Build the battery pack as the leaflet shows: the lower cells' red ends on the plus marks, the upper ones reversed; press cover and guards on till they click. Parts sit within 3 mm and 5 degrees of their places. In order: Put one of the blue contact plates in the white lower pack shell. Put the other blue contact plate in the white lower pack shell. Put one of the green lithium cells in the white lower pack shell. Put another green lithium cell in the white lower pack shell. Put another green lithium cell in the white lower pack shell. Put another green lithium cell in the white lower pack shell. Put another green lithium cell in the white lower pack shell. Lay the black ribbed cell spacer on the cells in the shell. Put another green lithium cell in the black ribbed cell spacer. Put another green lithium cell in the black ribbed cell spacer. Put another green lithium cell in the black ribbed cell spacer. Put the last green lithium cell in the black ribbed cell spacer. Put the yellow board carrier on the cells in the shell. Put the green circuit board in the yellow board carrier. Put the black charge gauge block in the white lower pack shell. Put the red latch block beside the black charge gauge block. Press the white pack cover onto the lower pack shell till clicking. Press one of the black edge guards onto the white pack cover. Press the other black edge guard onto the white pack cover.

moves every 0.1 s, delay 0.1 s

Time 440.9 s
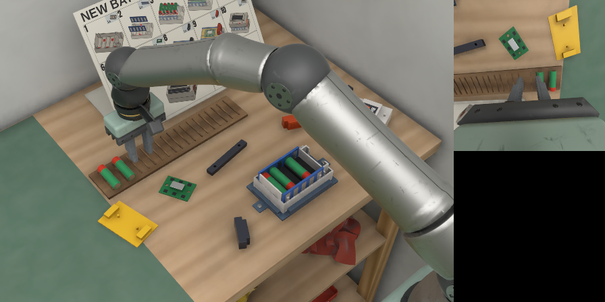C549 R450750466501600499423501436026e521660420

R479515504
R491510503
hold
hold
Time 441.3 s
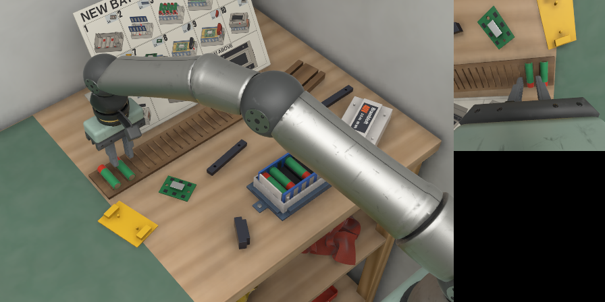C549 R444754467501600500423500436026e517668421

hold
hold
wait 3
R499508500
R499516500
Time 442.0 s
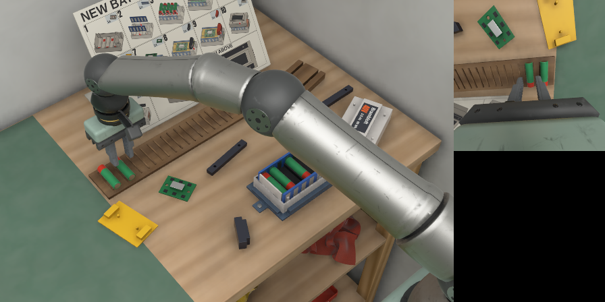C549 R444754467500600500423500436026e517669421

R499519500
R500516500
R500510500
hold
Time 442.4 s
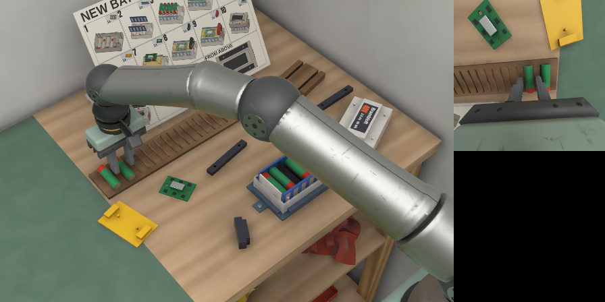C549 R444762467501600500423500436026e516672422

hold
R500499500500501501487
hold
R500500500500500500500
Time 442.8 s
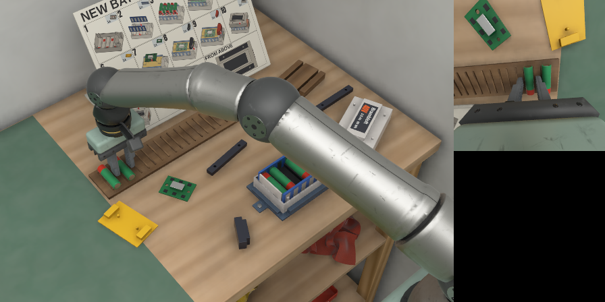C549 R444762467500600500423500436026e516672422

hold
hold
hold
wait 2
R501490500
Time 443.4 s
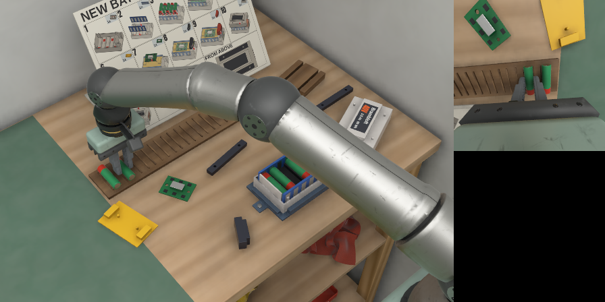C549 R444762467500600500423500436017e516672422

R504478500
R515469499
R528467499
R540472498
